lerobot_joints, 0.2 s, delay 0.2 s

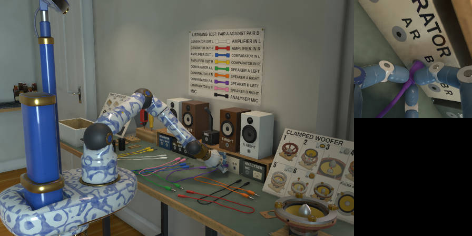R joints -27 67 -43 99 157 40 -66, 737 -38 31, 84 -1 -54, 26 -87 42, 10, tips 0 -14 133, 9 5 131, -14 6 132. Torso joints 526. Base. Camera -591 -1249 642, 63 75 -20, 77 -64 0
{"j1.pos": -27.2, "j2.pos": 66.7, "j3.pos": -42.5, "j4.pos": 99.4, "j5.pos": 157.5, "j6.pos": 40.1, "j7.pos": -65.6, "grip.pos": 7, "thumb_x.pos": 0.0, "thumb_y.pos": -14.0, "thumb_z.pos": 132.8, "index_x.pos": 8.8, "index_y.pos": 5.0, "index_z.pos": 131.1, "middle_x.pos": -14.2, "middle_y.pos": 5.8, "middle_z.pos": 132.3, "t1.pos": 525.6, "forward.pos": 0.0, "left.pos": 0.0, "turn_left.pos": 0.0}

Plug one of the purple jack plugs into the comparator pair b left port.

{"j1.pos": -27.3, "j2.pos": 66.7, "j3.pos": -42.6, "j4.pos": 99.4, "j5.pos": 157.7, "j6.pos": 40.4, "j7.pos": -65.7, "grip.pos": 0, "thumb_x.pos": 0.0, "thumb_y.pos": -13.4, "thumb_z.pos": 132.4, "index_x.pos": 8.3, "index_y.pos": 4.5, "index_z.pos": 130.8, "middle_x.pos": -12.6, "middle_y.pos": 5.4, "middle_z.pos": 132.0, "t1.pos": 525.6, "forward.pos": 0.2, "left.pos": 0.0, "turn_left.pos": 0.0}
